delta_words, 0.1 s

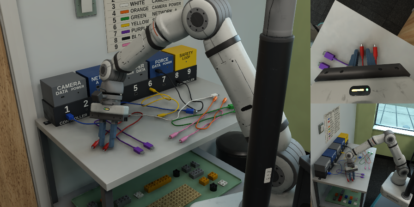R -163 558 929, -11 91 -40, -96 0 27, 22. Camera 574, -1 42 91, 100 2 0

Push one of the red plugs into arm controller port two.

R right 0 close 22
